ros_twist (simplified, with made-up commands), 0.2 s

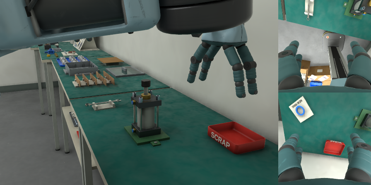R 518 -254 213, 0 0 -100, 0 100 0, 112, tips 19 -66 131, 19 66 131, -19 66 131, -19 -66 131. L 369 180 287, 0 0 -100, 0 -100 0, 112, tips 19 66 131, 19 -66 131, -19 -66 131, -19 66 131. Base. Camera 73 -620 359, 53 80 -29, 83 -55 -1

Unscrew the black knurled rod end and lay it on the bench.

right_twist: {linear: {x: -0.007, y: -0.009, z: 0.001}, angular: {x: 0.01, y: 0.00, z: 0.00}}
right_gripper: {position: 0.112}
right_thumb: {thumb_x: 0.000, thumb_y: 0.000, thumb_z: 0.000}
right_index: {index_x: 0.000, index_y: 0.000, index_z: 0.000}
right_middle: {middle_x: 0.000, middle_y: 0.000, middle_z: 0.000}
right_ring: {ring_x: 0.000, ring_y: 0.000, ring_z: 0.000}
left_twist: {linear: {x: -0.007, y: -0.010, z: 0.004}, angular: {x: 0.01, y: 0.00, z: 0.00}}
left_gripper: {position: 0.112}
left_thumb: {thumb_x: 0.000, thumb_y: 0.000, thumb_z: 0.000}
left_index: {index_x: 0.000, index_y: 0.000, index_z: 0.000}
left_middle: {middle_x: 0.000, middle_y: 0.000, middle_z: 0.000}
left_ring: {ring_x: 0.000, ring_y: 0.000, ring_z: 0.000}
cmd_vel: {linear: {x: 0.073, y: 0.083}, angular: {z: -0.17}}
